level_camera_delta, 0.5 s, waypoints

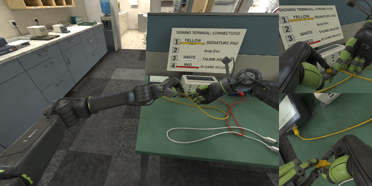R 222 341 401, -95 31 4, 29 81 52, 4, tips 15 33 124, 16 60 125, 7 44 64, -10 41 57, -22 41 51. L 201 335 410, 73 68 10, -38 52 -76, 2, tips 16 -33 125, 16 -56 126, 7 -45 66, -10 -42 58, -22 -41 53. Base. Head 5 39. Camera 453, 0 63 78, 100 0 0

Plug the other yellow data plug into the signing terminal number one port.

R500500500500500500496t501514496i502487496m500501499r499502499l500501500 L500500500500500500515t499508500i499487500m500500504r500501506l500502503 E500500
